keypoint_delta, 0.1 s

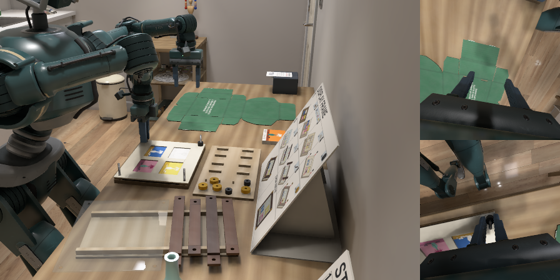R -211 553 1287, -1 100 0, 17 0 99, 17. L -82 432 1492, 0 100 0, -99 0 17, 67. Base. Camera 588, 0 40 92, 100 0 0

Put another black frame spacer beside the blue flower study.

R500500500497500485503500515 B500500500
